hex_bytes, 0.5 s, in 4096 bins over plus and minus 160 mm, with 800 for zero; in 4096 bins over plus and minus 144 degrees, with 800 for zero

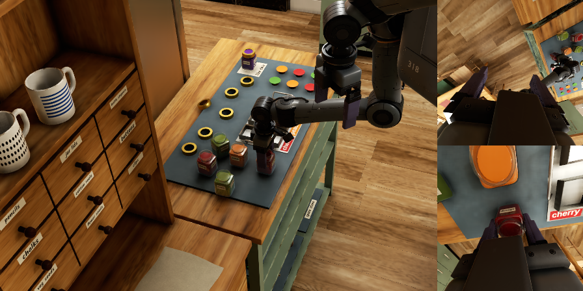R 55 1268 1315, 0 100 0, 41 0 91, 55. L 191 750 919, 0 100 0, -43 0 90, 94. Base. Camera 1333, -6 67 74, 100 8 0

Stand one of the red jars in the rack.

87AA6059580080080086F800800800800800800000800800800
